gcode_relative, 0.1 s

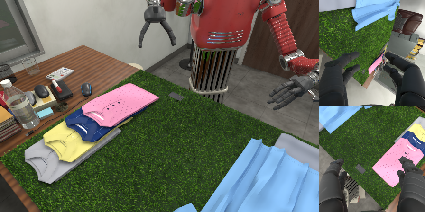R 341 -420 320, 48 1 -88, -2 -100 -2, 126, tips 18 -74 147, 18 74 147, -18 74 147, -18 -74 147. L 599 42 158, 16 -86 -49, 35 -41 84, 60, tips 18 38 147, 18 -38 147, -18 -38 147, -18 38 147. Camera 1157 -512 692, -74 9 -67, 13 99 0

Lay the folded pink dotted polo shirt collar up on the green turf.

T2 G91 G1 X2.8 Y-1.5 Z-3.2 A-0.8 B2.1 C0.9 S60.6
